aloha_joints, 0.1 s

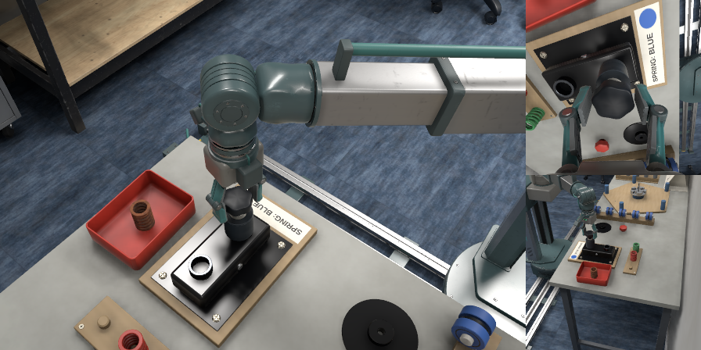R joints 46 96 142 142 0 -96 -121, 565 -528 140, 0 0 -100, -96 26 0, 55. Torso joints 558. Camera 902 -216 782, -49 -38 -78, -61 79 0
[0.799, 1.677, 0.142, 0.142, 0.002, -1.682, -2.104, 0.57, 0.558]

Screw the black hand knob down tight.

[0.798, 1.677, 0.142, 0.142, 0.001, -1.683, -2.326, 0.57, 0.558]
